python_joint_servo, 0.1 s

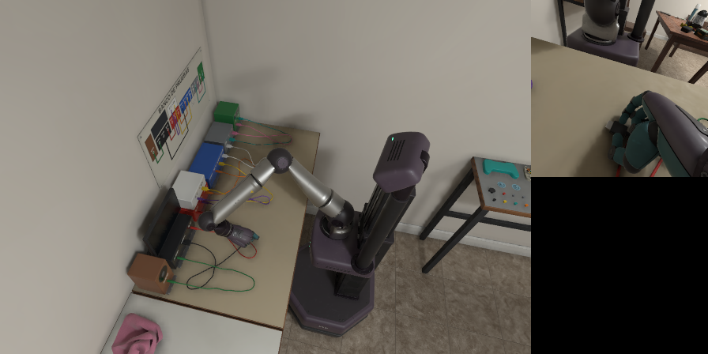R joints 6 50 47 81 163 -104 61, 419 135 1, -7 -36 -93, -99 16 1, 8, tips 18 30 106, 18 62 108, 6 44 65, -10 40 58, -22 41 53. Torso joints 510. Base. Camera 195 763 1220, 15 -61 -78, -97 -23 0
arm.servo_j([0.101, 0.871, 0.821, 1.406, 2.838, -1.808, 1.065])
arm.gripper.move(0.008)
arm.move_thumb(0.018, 0.030, 0.106)
arm.move_index(0.018, 0.062, 0.108)
arm.move_middle(0.006, 0.044, 0.065)
arm.move_ring(-0.010, 0.040, 0.058)
arm.move_little(-0.022, 0.041, 0.053)
torso.move(0.510)
base.move(0.000, 0.000, 0.000)

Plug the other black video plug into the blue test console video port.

arm.servo_j([0.140, 0.849, 0.822, 1.449, 2.833, -1.795, 1.043])
arm.gripper.move(0.000)
arm.move_thumb(0.018, 0.037, 0.104)
arm.move_index(0.019, 0.054, 0.104)
arm.move_middle(0.006, 0.045, 0.063)
arm.move_ring(-0.010, 0.041, 0.057)
arm.move_little(-0.021, 0.041, 0.052)
